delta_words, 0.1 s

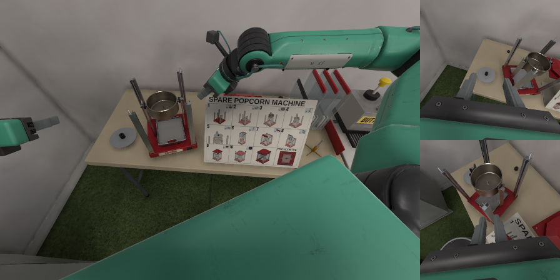R -22 348 440, -58 77 26, 43 2 90, 15. L -425 309 281, -6 57 82, 100 0 7, 54. Base. Head -24 54. Camera 678, 0 81 59, 100 0 0

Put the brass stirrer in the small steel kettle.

R right 8 away 2 cw 1 L down 7 away 4 cw 1 B500500500
